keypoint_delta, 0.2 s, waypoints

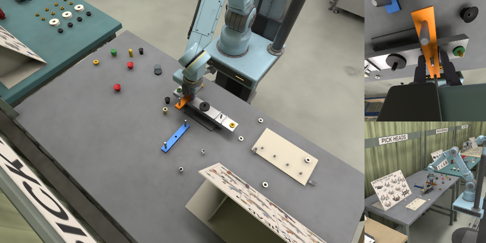R 43 698 520, 0 100 1, -78 0 63, 28. Base. Camera 775, 1 86 50, 100 -1 0

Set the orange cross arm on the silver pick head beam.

R497468488505500497495500505 B500500500
